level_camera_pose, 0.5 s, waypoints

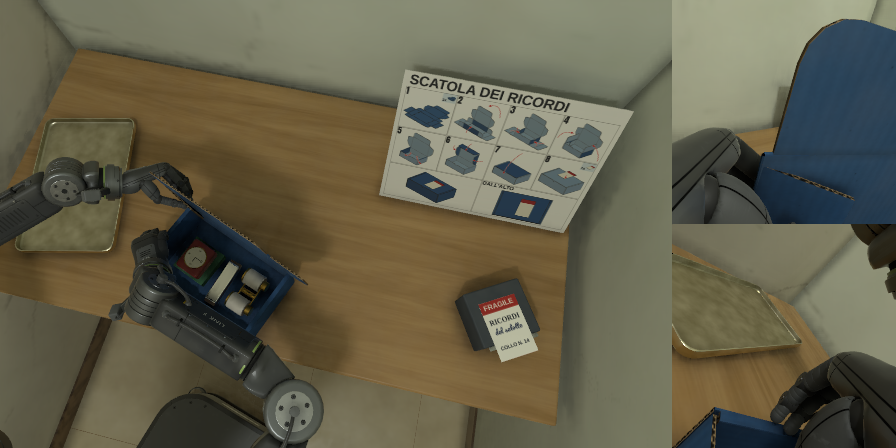R -378 903 254, -9 98 20, -42 -22 88, 26, tips 13 20 104, 18 58 105, 3 59 105, -11 59 102, -23 61 92. L -290 803 336, 70 57 -42, -56 9 -82, 2, tips 11 -27 103, 17 -41 104, 5 -42 105, -10 -45 101, -23 -42 93. Base. Camera 1769, -1 94 33, 100 1 0
R405726314491598520458478588026t500500500i500500500m500500500r500500500l500500500 L427701334570557458444509418002t500500500i500500500m500500500r500500500l500500500 B500500500

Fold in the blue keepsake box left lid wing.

R406728314492598519458479588028m500503502 L426701334570557458444508418002t500501499i500499500m500499501r500499500l500499500
